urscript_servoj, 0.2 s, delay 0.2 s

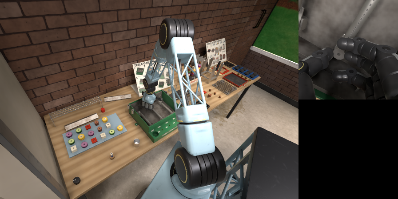R joints 42 48 2 108 -19 19 -123, 542 -445 55, 2 -13 -99, -18 98 -13, 20, tips 0 -41 176, 30 -11 159, 0 2 170, -30 -19 145. Torso joints 593. Base. Camera 106 316 947, 37 -63 -68, -82 -57 9
servoj([0.7325, 0.8406, 0.0285, 1.8855, -0.3310, 0.3269, -2.1546])
rq_move(221)
set_thumb([0.000, -0.041, 0.176])
set_index([0.030, -0.011, 0.159])
set_middle([0.000, 0.002, 0.170])
set_ring([-0.030, -0.019, 0.145])
set_torso([0.593])
set_base([0.000, 0.000, 0.0000])

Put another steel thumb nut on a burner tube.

servoj([0.7319, 0.8481, 0.0271, 1.8843, -0.3330, 0.3208, -2.1524])
rq_move(246)
set_thumb([0.000, -0.031, 0.175])
set_middle([0.000, -0.008, 0.165])
set_ring([-0.030, -0.019, 0.146])
set_base([0.000, 0.000, -0.0001])
